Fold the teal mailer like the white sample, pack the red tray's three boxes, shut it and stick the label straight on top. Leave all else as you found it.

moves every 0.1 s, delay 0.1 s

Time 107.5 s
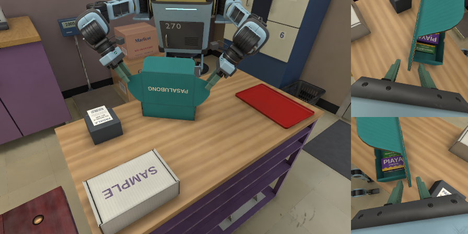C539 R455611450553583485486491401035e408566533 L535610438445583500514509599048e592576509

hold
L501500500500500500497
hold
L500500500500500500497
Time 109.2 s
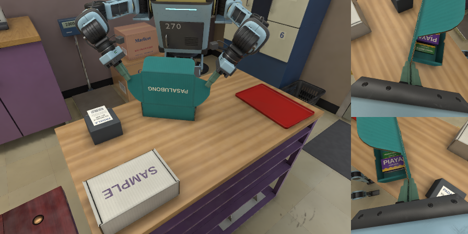C539 R455611451552583482481491402002e405565535 L535610439445583497510510599002e596576510

R504502510499526498500e474490521 L500501511501474503500
R506501511500529497500e478482520 L498500514501471504500
R507501511500528497500e487479513 L496500514501471504500
R507501509500528497500 L495500512501473504500
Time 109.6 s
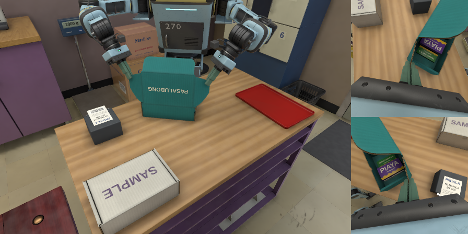C539 R456611455546581464450491414002e395562543 L535611443447582478475510596002e609580515

R508501509501527497500 L494501511501474503500e509509507
R509501508501526497500 L493500510501474503500e500517504
R510501506501526497500e505497496 L492500509501474503500e493523502
R511502506501527497500e506513492 L491502509501473504500e487524500
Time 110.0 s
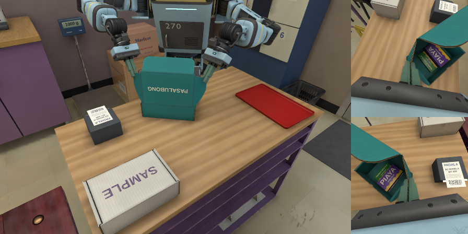C539 R460611458531579448420493441002e393553545 L533611447456580458439508579002e614584518

R513503506499530497500e509524488 L489501509500470504500e483518498
R514504506498533496500e515525483 L488502510498468505500e480513496
R514505507495532496500e521520481 L488504511495468506500
R514508509491530496500e522516482 L488507513491470507500
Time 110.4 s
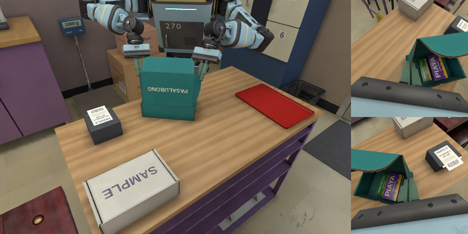C539 R465612461509577436402496482002e397561541 L528611451475577442411505545002e607592517

R512512513486524497500e518517486 L492510516486477508500
R509515517482517498500e515521490 L495513519482484508500
R506518520480510500500e509525495 L500515521479491507500
R503519521479504502500e505526499 L502517521478497506500
